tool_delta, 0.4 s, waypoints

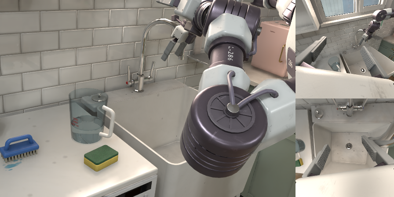R 140 398 1356, -33 91 24, 58 0 81, 96. L 96 135 877, -34 7 94, 88 37 29, 104. Camera 942, 4 41 91, 99 -11 0

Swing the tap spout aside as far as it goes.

R508575504510500478501 L500500500500500500500
